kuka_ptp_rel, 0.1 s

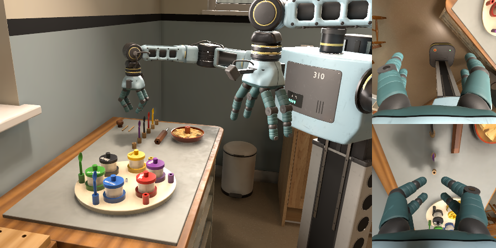R joints 96 79 -92 73 -90 93 36, 452 -560 181, 0 0 -100, -74 67 0, 26, tips 19 -21 131, 19 21 131, -19 22 131, -19 -21 131. L joints 143 37 -119 106 -50 87 -33, 411 139 335, 0 0 -100, 0 -100 0, 112, tips 19 66 131, 19 -66 131, -19 -66 131, -19 66 131. Torso joints 669. Base. Camera 864 659 561, -44 -83 -33, -89 46 2

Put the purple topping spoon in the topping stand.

R: PTP_REL {A1 -0.93, A2 0.53, A3 -0.30, A4 -0.06, A5 0.33, A6 -1.30, A7 -1.11}
